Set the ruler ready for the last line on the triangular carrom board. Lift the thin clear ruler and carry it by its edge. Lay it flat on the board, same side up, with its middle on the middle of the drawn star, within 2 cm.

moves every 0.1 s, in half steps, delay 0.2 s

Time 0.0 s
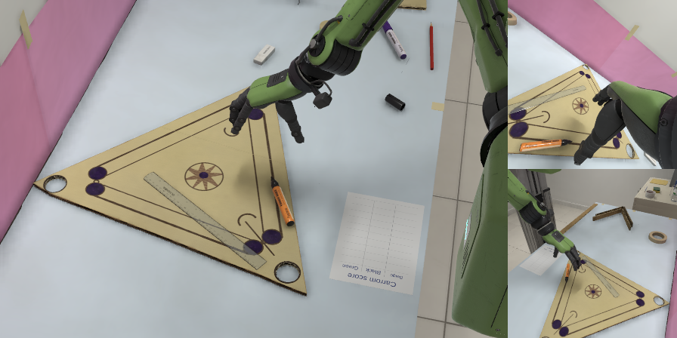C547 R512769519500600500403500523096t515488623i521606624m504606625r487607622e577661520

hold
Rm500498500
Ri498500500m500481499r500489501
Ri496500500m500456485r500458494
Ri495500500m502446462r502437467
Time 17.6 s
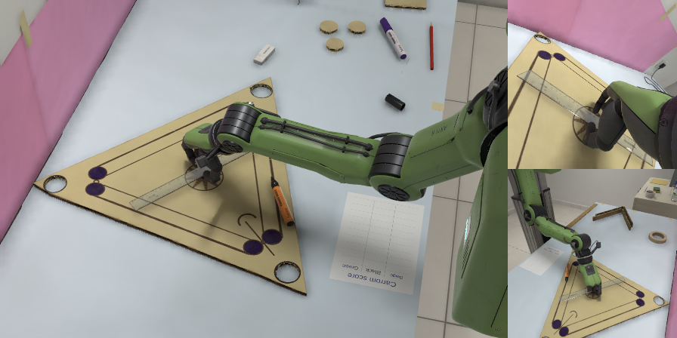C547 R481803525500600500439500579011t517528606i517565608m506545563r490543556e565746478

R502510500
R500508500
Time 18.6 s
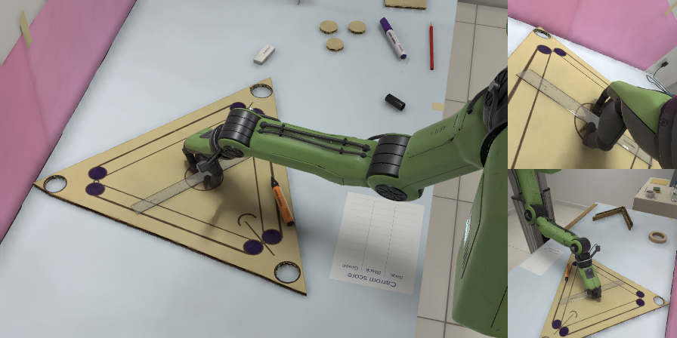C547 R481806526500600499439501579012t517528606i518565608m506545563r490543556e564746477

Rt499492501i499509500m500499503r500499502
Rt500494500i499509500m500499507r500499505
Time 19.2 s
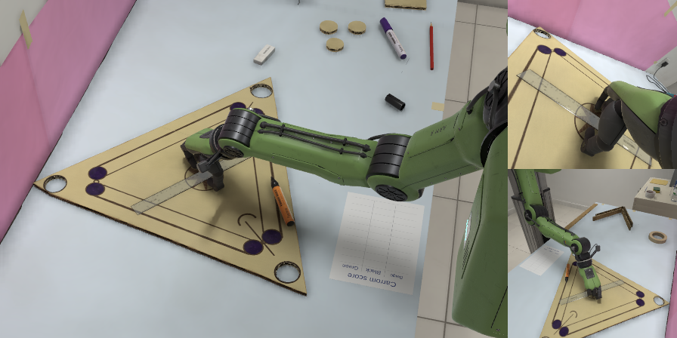C547 R481806525500600499439500579025t517519606i516576607m506543570r490541561e564746477

R500488500501500502500
R502470499504500509500i500498500r500500501
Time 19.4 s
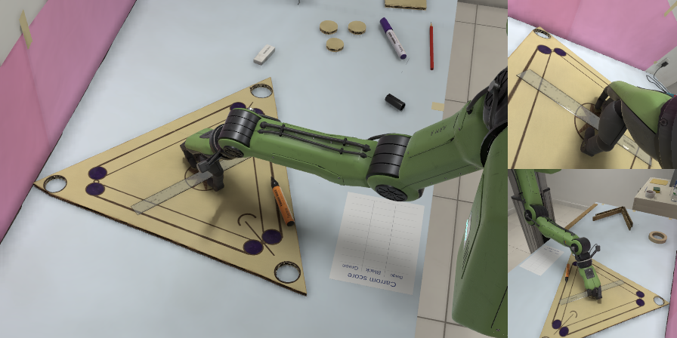C547 R481806525500600499439501579026t517519606i516577607m506543573r490541564e564746477

R505452495508500518500i500497500
R510440492508500525500
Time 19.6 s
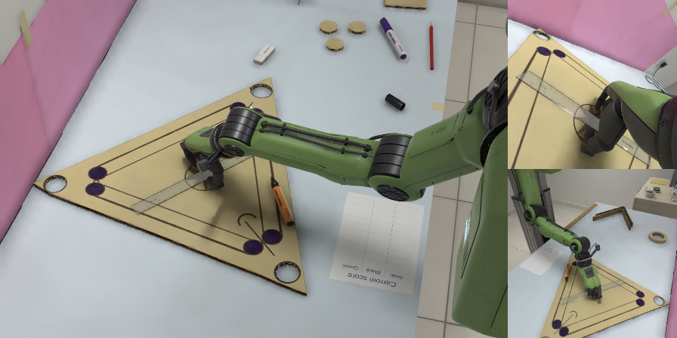C547 R481805526499600500439499579026t517519606i516577607m506543574r490540565e564746477

R516440485508500525500m500500501
R523446481506498524500
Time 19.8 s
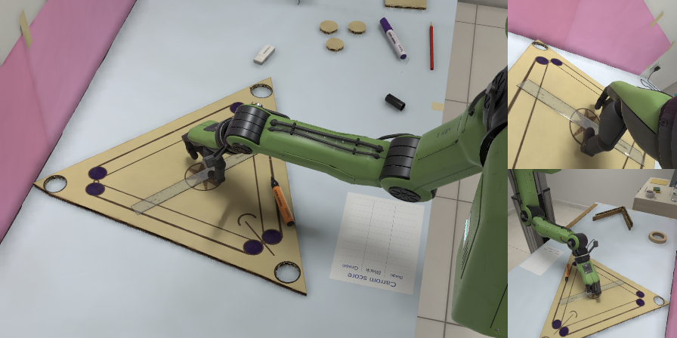C547 R482799525491600503439492579025t517519606i516575607m506543574r490540566e569748478

R529450474504498526500
R526462478502498519500
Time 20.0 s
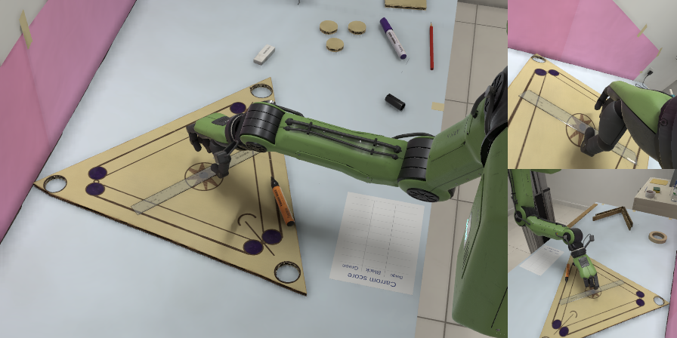C547 R484792524482598506440484578025t517519606i516575607m506543574r490540566e576749479

R514482487502498509500
hold
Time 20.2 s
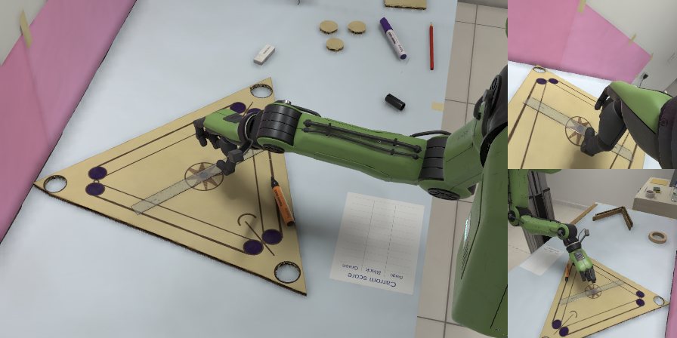C547 R487787521473596507441478578025t517519606i516575607m506543575r490540566e585749481

hold
hold
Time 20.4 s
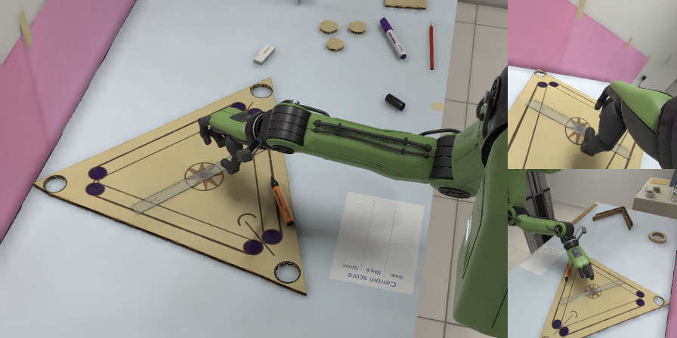C547 R488786520471595508441476577025t517519606i516575607m506543575r490540566e589749481

hold
hold
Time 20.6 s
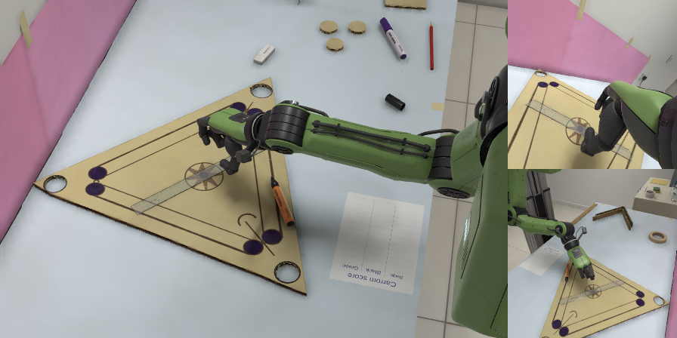C547 R487786520471595508441476577025t517519606i516575607m506543575r490540566e589749481

hold
hold
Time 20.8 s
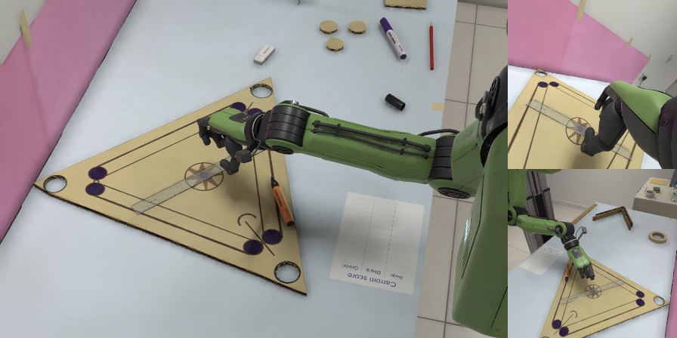C547 R487786520471595507441476577025t517519606i516575607m506543575r490540566e589749481

hold
hold
